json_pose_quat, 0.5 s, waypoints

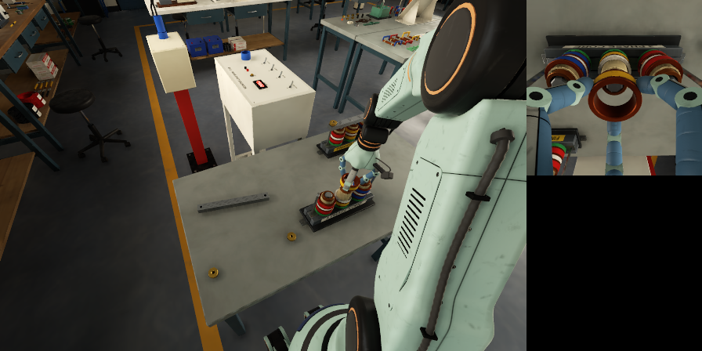R 330 -265 166, -1 1 -100, 50 86 1, 52, tips 0 -33 146, 30 17 146, -30 17 146. Base. Camera 43 178 709, 59 -27 -76, -42 -91 0
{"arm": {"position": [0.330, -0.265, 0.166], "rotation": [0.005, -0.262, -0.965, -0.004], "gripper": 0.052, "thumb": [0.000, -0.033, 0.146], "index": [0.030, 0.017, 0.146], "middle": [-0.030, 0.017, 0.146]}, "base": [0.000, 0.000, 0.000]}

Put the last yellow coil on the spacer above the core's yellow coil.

{"arm": {"position": [0.330, -0.265, 0.154], "rotation": [0.002, -0.262, -0.965, -0.003], "gripper": 0.037, "thumb": [0.000, -0.023, 0.143], "index": [0.015, 0.008, 0.141], "middle": [-0.015, 0.009, 0.141]}}
